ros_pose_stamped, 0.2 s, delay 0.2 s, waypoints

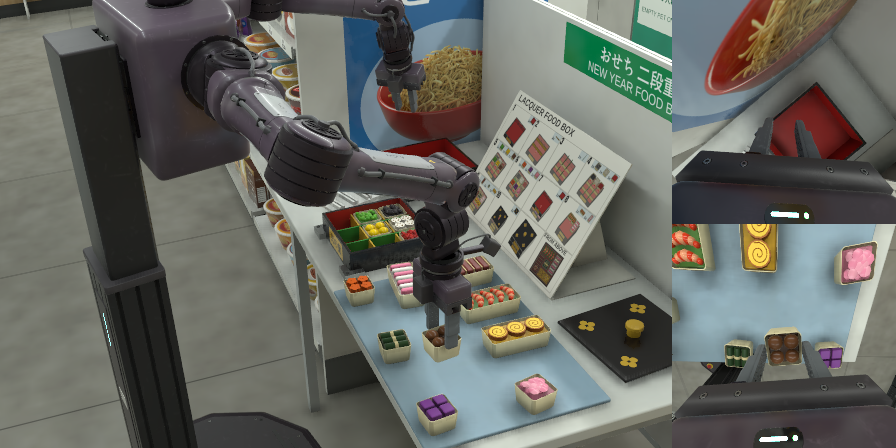R 292 -458 113, 0 0 -100, -8 -100 0, 50. L 696 279 176, 27 19 -95, 57 -82 -1, 30. Base. Camera -360 -1399 980, 39 78 -50, 88 -48 -6
right_pose: {position: {x: 0.2915, y: -0.4582, z: 0.1131}, orientation: {x: 0.999, y: -0.038, z: 0.001, w: 0.002}}
right_gripper: {position: 0.0499}
left_pose: {position: {x: 0.6956, y: 0.2791, z: 0.1758}, orientation: {x: -0.942, y: -0.293, z: -0.157, w: 0.052}}
left_gripper: {position: 0.0302}
base: {forward: 0.0000, left: 0.0000, turn_left: 0.000}

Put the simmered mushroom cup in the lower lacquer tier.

right_pose: {position: {x: 0.3338, y: -0.4015, z: 0.1231}, orientation: {x: 0.997, y: 0.081, z: -0.002, w: -0.001}}
right_gripper: {position: 0.0489}
left_pose: {position: {x: 0.6966, y: 0.2795, z: 0.1749}, orientation: {x: -0.944, y: -0.288, z: -0.155, w: 0.050}}
base: {forward: -0.0001, left: -0.0002, turn_left: 0.000}
